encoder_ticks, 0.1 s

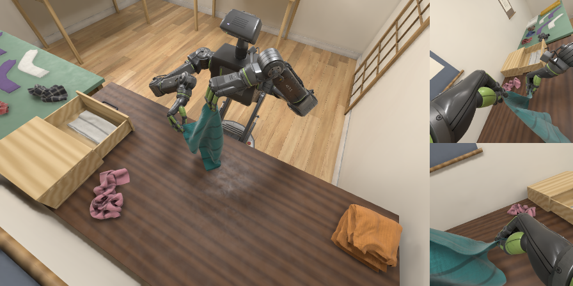R joints 75 25 -50 113 33 -89 115, 554 -14 230, 44 69 -58, 85 -52 3, 0, tips 11 42 124, 21 47 125, 3 49 126, -12 47 122, -27 49 109. L joints 120 33 -67 70 109 -79 -4, 518 103 417, 19 -25 -95, -57 76 -31, 0, tips 13 -56 121, 22 -51 126, 3 -46 125, -13 -47 122, -28 -49 109. Torso joints 245. Base. Camera 947 327 886, -51 -24 -83, -49 87 5
2900,2327,1475,3337,2425,1030,3352,0,11,42,124,21,47,125,3,49,126,-12,47,122,-27,49,109,3408,2428,1281,2840,3292,1153,1997,0,13,-56,121,22,-51,126,3,-46,125,-13,-47,122,-28,-49,109,245,0,0,2048

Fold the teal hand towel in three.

2930,2362,1508,3330,2515,1041,3261,0,21,82,99,18,24,112,6,36,119,-12,47,121,-27,49,109,3412,2435,1279,2856,3288,1154,2015,0,21,-88,100,19,-25,113,6,-36,118,-13,-47,122,-28,-50,109,245,0,0,2048
